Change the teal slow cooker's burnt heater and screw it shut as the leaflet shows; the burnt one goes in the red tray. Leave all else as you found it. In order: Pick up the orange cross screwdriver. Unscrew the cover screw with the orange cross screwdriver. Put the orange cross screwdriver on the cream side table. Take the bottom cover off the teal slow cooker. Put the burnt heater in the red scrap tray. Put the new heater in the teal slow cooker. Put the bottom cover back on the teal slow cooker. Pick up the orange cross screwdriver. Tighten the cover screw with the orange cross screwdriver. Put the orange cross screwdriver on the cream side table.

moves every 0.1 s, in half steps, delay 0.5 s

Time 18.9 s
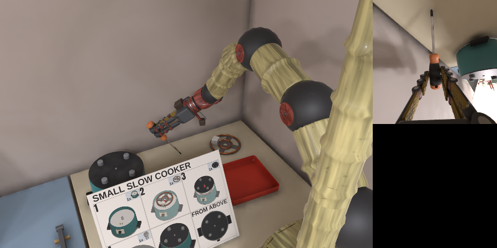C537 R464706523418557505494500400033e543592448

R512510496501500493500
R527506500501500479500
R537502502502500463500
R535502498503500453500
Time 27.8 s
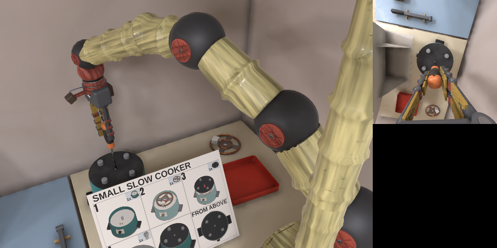C537 R429670471503600501430501572031e505567407

R505500502501380502500
R504500503501380502500
R503500501503382501500
R503500501503382501500
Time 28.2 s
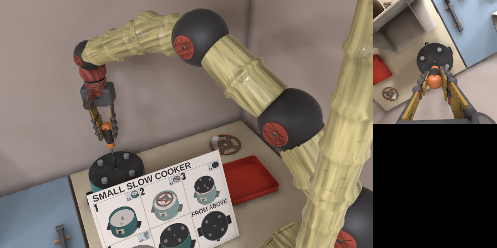C537 R429670470501600503400501497031e506565406

R503500501503382501500
R504500503501380502500
R503500501501380502500
R503500501501382502500
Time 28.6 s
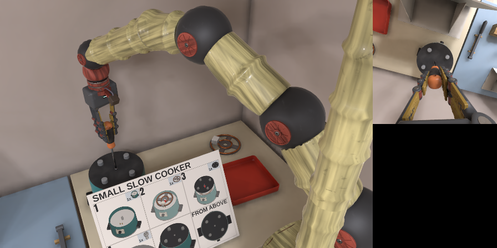C537 R430670471498600502435500424031e508564406

R503500501501382502500
R503500501501382502500
R502500499501382502500
R502500499501382502500
